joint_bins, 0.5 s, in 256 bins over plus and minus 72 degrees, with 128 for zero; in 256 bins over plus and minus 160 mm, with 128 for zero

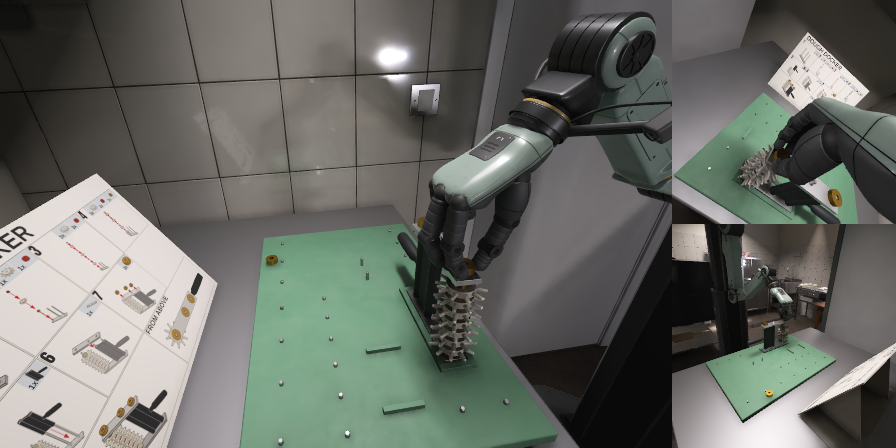R joints -20 -6 133 -5 -91 7, 471 146 189, 0 0 -100, 98 21 0, 15, tips 19 40 149, 30 72 150, 7 76 150, -13 51 68. Torso joints 816. Base. Camera 631 481 422, 2 -89 -46, -100 0 -4

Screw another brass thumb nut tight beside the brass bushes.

119 129 127 110 124 152 1 127 128 128 128 128 128 128 127 127 128 128 128 128 128 128 128
